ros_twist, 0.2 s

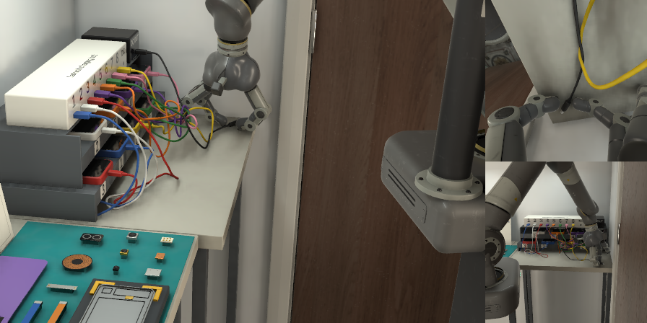R 543 358 856, 21 -6 -98, 50 86 5, 20, tips 0 -23 157, 30 124 158, 0 21 160, -30 124 157. Base. Camera -944 607 1415, 90 -17 -39, -17 -99 4

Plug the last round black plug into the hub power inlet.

twist: {linear: {x: 0.000, y: 0.000, z: 0.000}, angular: {x: 0.00, y: 0.00, z: 0.00}}
gripper: {position: 0.022}
thumb: {thumb_x: 0.000, thumb_y: 0.000, thumb_z: 0.000}
index: {index_x: 0.000, index_y: 0.000, index_z: 0.000}
middle: {middle_x: 0.000, middle_y: -0.013, middle_z: -0.005}
ring: {ring_x: 0.000, ring_y: 0.000, ring_z: 0.000}
cmd_vel: {linear: {x: 0.000, y: 0.000}, angular: {z: 0.00}}
